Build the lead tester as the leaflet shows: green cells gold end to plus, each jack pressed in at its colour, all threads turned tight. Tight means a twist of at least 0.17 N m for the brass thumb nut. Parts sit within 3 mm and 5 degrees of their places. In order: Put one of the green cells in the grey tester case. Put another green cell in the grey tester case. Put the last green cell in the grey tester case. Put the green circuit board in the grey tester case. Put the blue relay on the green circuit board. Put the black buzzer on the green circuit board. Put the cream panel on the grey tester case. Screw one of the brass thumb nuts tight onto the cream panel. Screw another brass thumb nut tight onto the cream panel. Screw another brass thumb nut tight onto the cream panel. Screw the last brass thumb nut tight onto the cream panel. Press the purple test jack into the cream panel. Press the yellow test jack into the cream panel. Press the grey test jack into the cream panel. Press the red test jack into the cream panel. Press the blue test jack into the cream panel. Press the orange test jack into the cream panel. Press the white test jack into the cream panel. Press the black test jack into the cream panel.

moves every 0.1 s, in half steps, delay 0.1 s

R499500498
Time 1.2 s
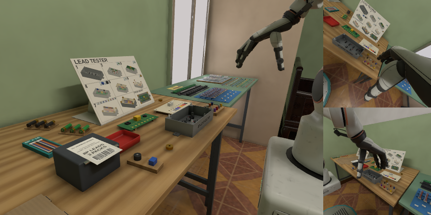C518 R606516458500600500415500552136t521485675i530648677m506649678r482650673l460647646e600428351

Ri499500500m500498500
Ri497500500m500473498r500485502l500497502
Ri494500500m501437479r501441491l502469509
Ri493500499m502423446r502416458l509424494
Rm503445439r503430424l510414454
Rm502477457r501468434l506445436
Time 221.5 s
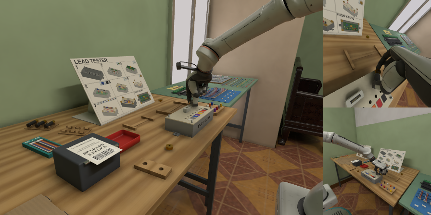C518 R537566468500600504495496600007t521546654i526585656m509564589r485561579l469560572e596465351

R501496497t500499500i499502500
Rt501498500i500502500
R502494499t500496500i499503499
R502492499t500496500i499503499
Rt500499500i499503500m500500502r500499501l500499501
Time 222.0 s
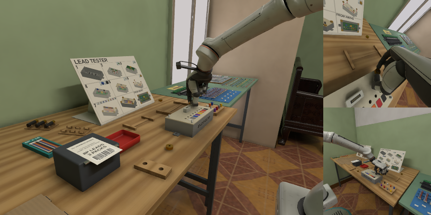C518 R537565468500600504495496600012t521542654i525589656m509564589r485561579l469560572e597465350

Rt502500500m500499508r501498506l500497504
Rm500497510r501498505l501495506
Rt503500501m499498510r501498509l500499506
R500496500t502499501i500502500m499500508r500499506l501500503
R500484500r499500505l501500502
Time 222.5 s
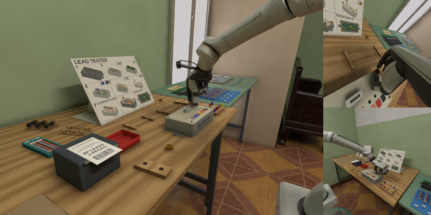C518 R537565468500600504495496600013t524541654i524591656m509561601r486558588l468556579e597465350

R499472503r499500503l501500502
R488470525500498500500m500500502r500500503l501500502
R475476555500496500500l501500502
R465490577500494500500r500499502l500500502
R461500586500494500500l500500503
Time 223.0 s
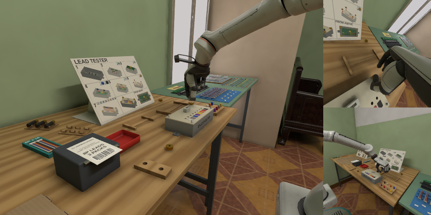C518 R533559476500600504493496600015t524540655i525593656m509561605r486558593l470556582e592467358

R458504589500494500500
R458506589503492501500l501499502
R456506590504492503500
R459506591504494503500
R459506591504494503500
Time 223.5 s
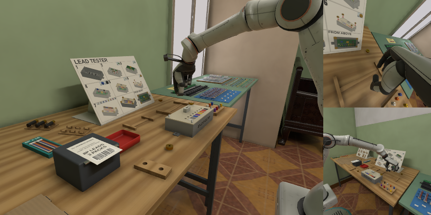C518 R521561500500600502486498599015t524540655i525593656m509561605r486557594l470555585e580480380

R459506591503492501500
R462508580504494503500
R467510573504496503500
R471516564504496503500
R476528552504494503500
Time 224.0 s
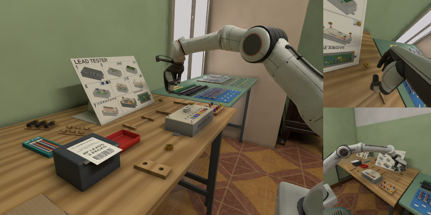C518 R510564523500600502480498598015t524540655i525593656m509561605r486557594l470555585e571504400

R484532534
R492528518503498501500
R498516508
hold
hold
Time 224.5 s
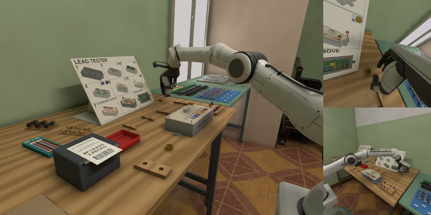C518 R507572529500600503478497597015t524540655i525593656m509561605r486557594l470555585e569513405

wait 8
R501496497
hold
hold
hold
R483506494
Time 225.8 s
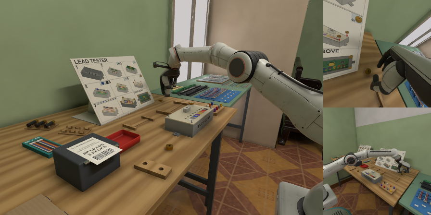C518 R507572529500600503478497597015t524540655i525593656m509561605r486557594l470555585e569513404

R468514488
R468528488
R480534493501500502500
R491530496
R499518498
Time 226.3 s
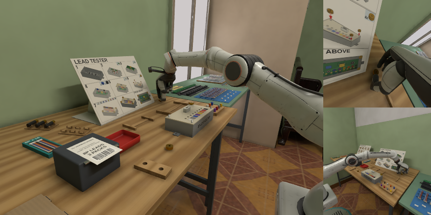C518 R501579528499600503478497597015t524540655i525593656m509561605r486557594l470555585e566515404

R502508499
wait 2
Rt500502500i500497500
Rt500505500i500495500
R501498497
Ri501495500
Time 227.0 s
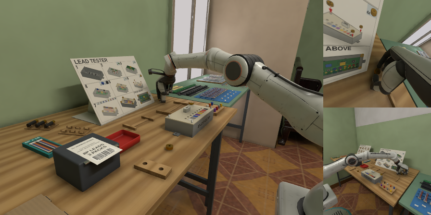C518 R501580528499600503478496597011t525543655i525590657m509561605r486557594l470555585e566515404

Ri501495500
Rt500501500i501495500
Rt500498499i500499499
Rt500501498i500498498m500501498r500501498l500500498
Rt500504498i500496498m500499495r500500496l501500496
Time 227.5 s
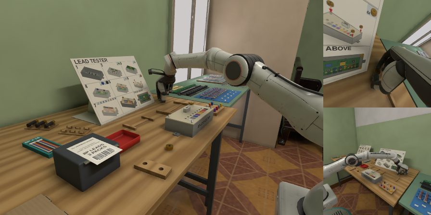C518 R501581528499600503478496597009t524544654i525586656m509562605r486557593l470555584e566515404

Ri500496498m500500495r500500496
Rt501506499i501495499m500500495r500500496l501501496
Rm500500495r500500496l501501496
Ri501495498m500500496r500501496
Rt500506499i500494498m500500496r500501496l500501497
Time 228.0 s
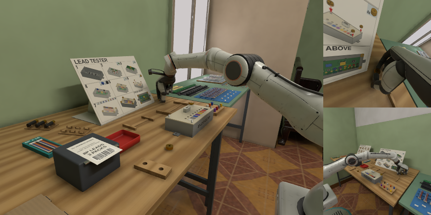C518 R501581528499600504478496597006t525546654i526586657m509561597r486557587l470556578e566515404

Rm500500496r500501496l500501497
R501496497t500505499i501494498m500500496r500501496l500501497
R501482497500498500500m500501496r500501496l500501497
R503466496500492500500
R502444487500480500500i501495498m500502498r499502498l500501498
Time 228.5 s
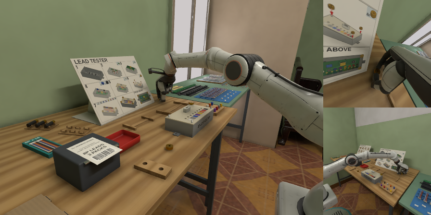C518 R501577528499600504475496597007t524546655i525585657m509562591r486558581l469558573e567514404

R503432473500470500500m500502498l500501499
R504436450500466500500t501504498r499502499
R505450426500462500500r500502499
R505466410500460500500
R505480401498458501500
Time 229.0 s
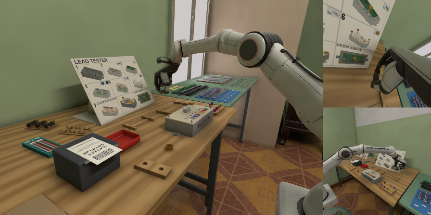C518 R502563513498600504445496583008t525545654i525585657m509564589r486561580l469559572e575494394

R506490396498456501500
R506492396498456501500
R506490396496456500500
R506490396496456500500
R506492396496454500500
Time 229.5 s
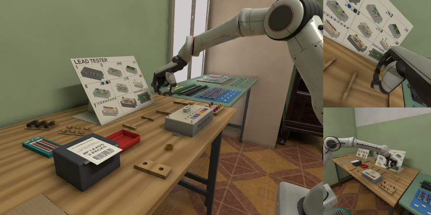C518 R503560485497600504416495554008t525545654i525585657m509564589r486561579l469559572e584478378

R506492396496454500500
R505492394495456498500
R505492394495456498500
R505492397496456500500
R505492397496454500500
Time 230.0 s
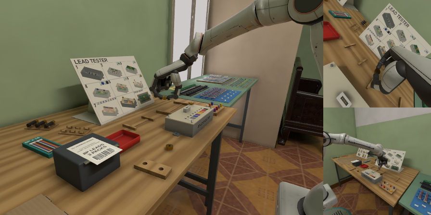C518 R505558457496600502401496515008t525545654i525585657m509564589r486561579l469559572e589471367

R506492399495456498500
R506494403495458498500
R504498413495462498500
R504504429496470497500
R503512452496480497500
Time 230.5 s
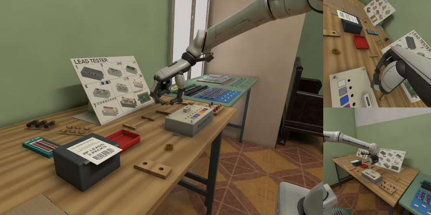C518 R506557433496600501402496478008t525545654i525585657m509564589r486561579l469559572e592468359

R502518471495486498500
R502514487
R501506497497498499500
hold
hold
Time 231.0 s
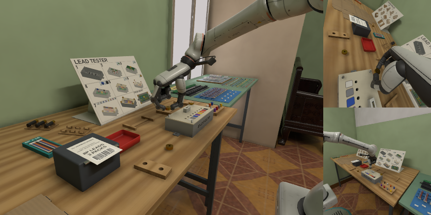C518 R506560429497600498404497472008t525545654i525585657m509564589r486561579l469559572e591468360

hold
hold
hold
R503500501
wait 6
R506500485503500501500
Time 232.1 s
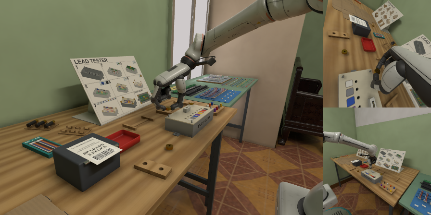C518 R506561429497600498404497472008t525545654i525585657m509564589r486561579l469559572e591468360

R508502473504500503500
R507504476505500504500
R506508483
R504508491
R501506497
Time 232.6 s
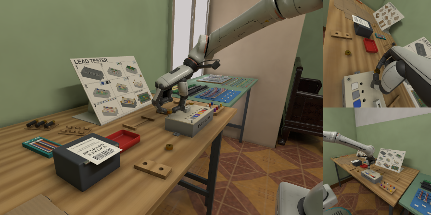C518 R508563425495600501404495472008t525545654i525585657m509564589r486561579l469559572e594466355

R500504500
R500502500
R500502500t499504499
R498502501
R500504500
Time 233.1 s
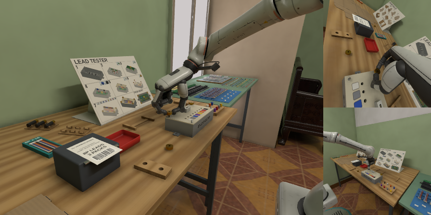C518 R507564425495600501404495472008t524545655i525585657m509564589r486561579l469559572e593467356

R502504499
R502506499
R502506499
hold
hold
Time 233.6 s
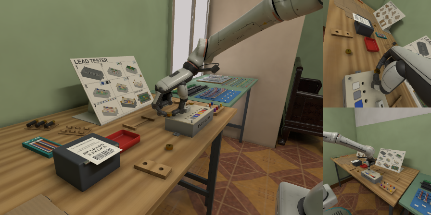C518 R507565425495600501404495472008t524545655i525585657m509564589r486561579l469559572e593467356

R502502499t500502499i500498499
R503502496t500499500i500499500
R507502484499500498500i500501500
R514500481496500497500t500498500i500502500
R523498512t500498500i500502499
R526498552t500497500i500503500
R513500557t500498500
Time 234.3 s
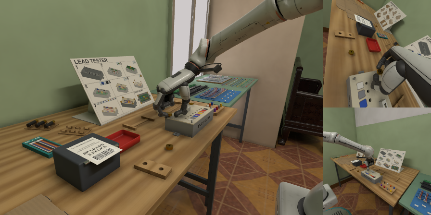C518 R510565425496600499404496472015t524543655i524595659m509564589r486561579l469559572e593467357

R495500537t500499500i501492497
R474498498i501492496
R461496467i500497498
R466496446t500501500i499501500m500498507r500500504l500499502
R478496439m500499508r500499506l501497507
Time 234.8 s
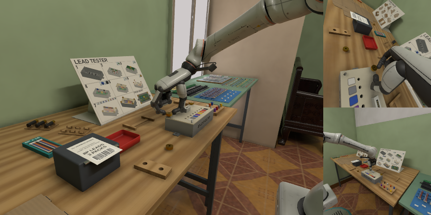C518 R505565427497600499404496472014t523541655i525589655m509564589r486561580l469559572e591468358

R497498445t503505499m500499508r500498505
R510502460t505511497m500499506r500499503l501499505
R527500499t503510497m500499504r500499503
R541500532t501503499m500500503l500500502
R537500555t500499500m500500503r500500503l500500502
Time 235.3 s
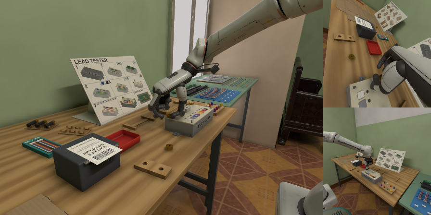C518 R508565420496600500404496472010t525544654i525591656m509562600r486559587l469557580e595466353

R524500560t499498501m500500503r500500503l500500502
R506500552m500500503l501500502
R492502534i501491498m500500502r500499502l501500502
R473500497i501492498r500499502l501499502
R461498467i501498499m500500501
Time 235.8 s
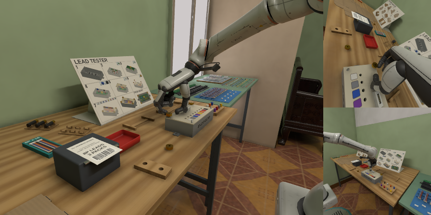C518 R509566431496600499404496472013t525542655i524591657m509562604r486559591l470556583e591469361

R466496446r500499502
R477496437i500501500m500500501
R497498445
R510500460498500501500t505511497
R527500499t502511497
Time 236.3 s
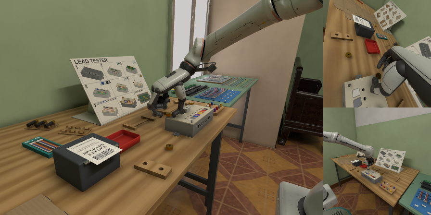C518 R505565419496600499404496472016t524538656i525590656m509561605r486557593l470555584e594466353

R542500530t501504498
R538502552t500499500
R524502560
R507502553t499498501
R492502534i500491498
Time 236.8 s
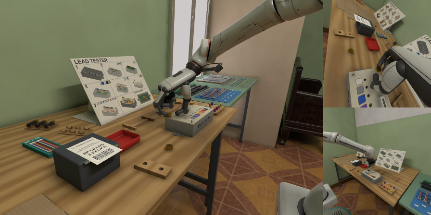C518 R511565428496600499404496472015t525543654i524599658m509561605r486557593l470555584e592468360

R473498497i501492498
R461496467i500497499
R466496446i500500499
R477496437i500501500
R497498445
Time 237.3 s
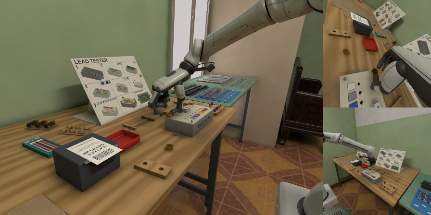C518 R505565423497600500404497472021t520533657i525590656m509561605r486557593l470555584e592467356

R510502460t506511497
R527502499t503511497
R541500532t501504499
R538500552t499499500
R526500559
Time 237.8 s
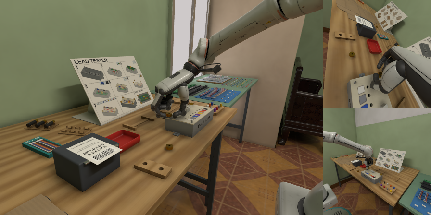C518 R510565423496600499404496472010t526545654i525591656m509561605r486557593l470555584e594467355

R506502552
R492504534i501490498
R478500498i501492498
R472496474i500497499
R482496476i500501500
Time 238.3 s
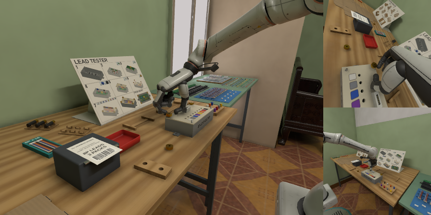C518 R508566430497600499404496472011t525542654i525590656m509561605r486557593l470555584e591468360

hold
hold
hold
R485498469
R475498443
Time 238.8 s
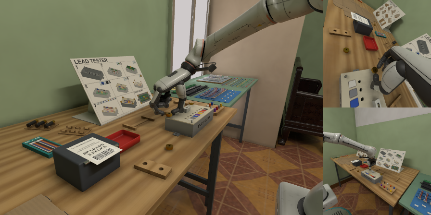C518 R506566427496600499404496472012t524543654i525591657m509561605r486557593l470555584e591468358

R489496442
R508500461t503509498
R527500499t501509498
R540500531t500503500
R536500553t499500500
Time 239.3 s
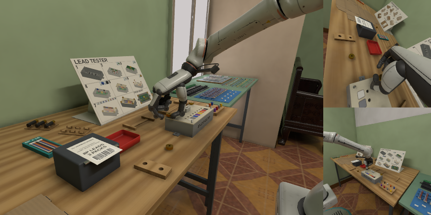C518 R508565420496600500404496472011t525544654i525591657m509561605r486557593l470555584e594466354

R524500560
R506502552t500498500
R492502534i501490497
R473498497i501492497
R461496467i500497499
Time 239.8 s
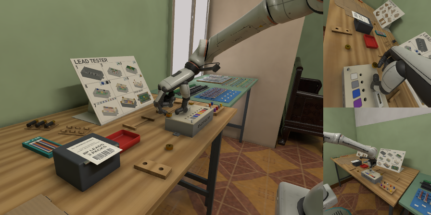C518 R510566431496600499404496472013t525542654i525591656m509561605r486557593l470555584e591469361

R465496444i500501500
R477498437
R497500445
R510502460t504511498
R527500499t501510497
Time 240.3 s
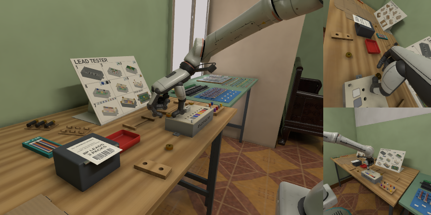C518 R505565419496600499404496472016t524538655i525591656m509561605r486557593l470555584e594466353

R541500532t500504499
R539500554t499499500
R526500559
R506500552
R491502533i501490498
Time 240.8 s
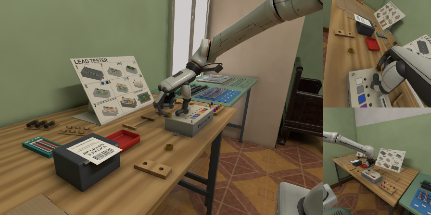C518 R511565429496600499404496472016t524543654i524599658m509561605r486557593l470555584e592468360

R473500497i501491498
R461498467i500497499
R466496446i499500500
R478496439i500502500
R497498445
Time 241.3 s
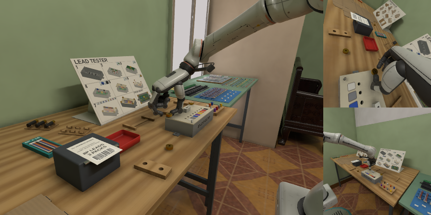C518 R505565424497600500404497472019t520535656i525590656m509561605r486557593l470555584e592467356

R510500460t505511497
R526502497t503510497
R540502531t501504499
R539500554t499499501
R524500560
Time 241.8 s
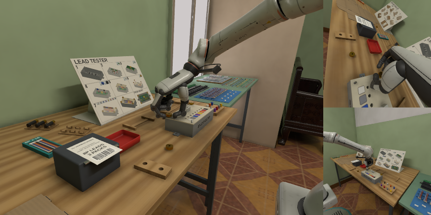C518 R510566423496600499404496472010t526545654i525591656m509561605r486557593l470555584e594467356

R506500552
R492502534i501490498
R473498497i501491498
R460498465i500497500
R465496444i499501500
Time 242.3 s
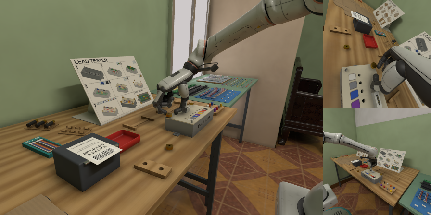C518 R507566429497600499404496472011t524542655i525589656m509561605r486557593l470555584e591468360

R478496439
R497498445
R510502460t506511497
R526502497t503511496
R541500532t501504498
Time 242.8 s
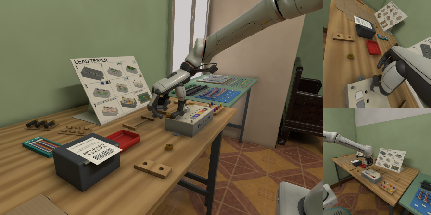C518 R506566418496600499404496472012t525542655i524591656m509561605r486557593l470555584e594466353

R539500554t499499500
R526500559
R506502552t499498501
R492502534i502490498
R478500498i501492498
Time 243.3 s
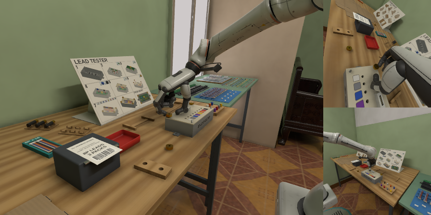C518 R511566431496600499404496472014t524542654i524594657m509561605r486557593l470555584e592469361

R472498474i501497499
R482496476i500501500
hold
hold
hold
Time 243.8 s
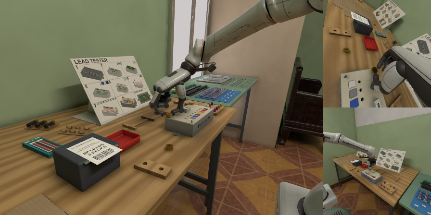C518 R506566428497600499404497472012t524542654i525591656m509561605r486557593l470555584e591468359

R487498468
R477498442
R489498442
R507500464t503510498
R525500500t502510498
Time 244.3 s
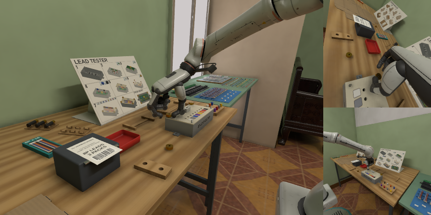C518 R505566419496600499404496472016t524538656i525591656m509561605r486557593l470555584e594466353

R540500531t501503499
R536500553t500499500
R524500560
R506500552
R492502534i500490497
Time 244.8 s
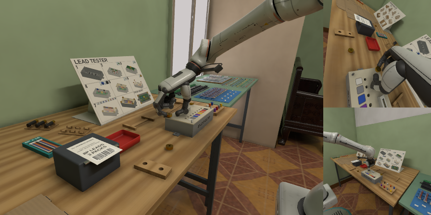C518 R511566428496600499404496472016t525543654i524600659m509561605r486557593l470555584e592468359

R472500499i501490497
R461498467i500497499
R465494444i500501500
R478496439
R497498445
